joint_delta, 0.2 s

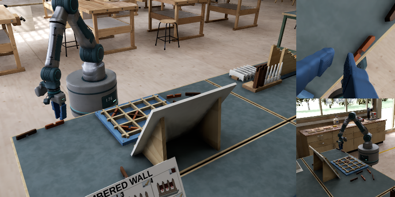R joints 71 29 122 -1 30 -160, 174 -423 66, -2 1 -100, -100 -1 2, 24. Torso joints 170. Base. Camera 1267 -1145 825, -50 72 -47, 82 57 0

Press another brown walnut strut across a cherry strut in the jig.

R558538423489536496500 B500500500
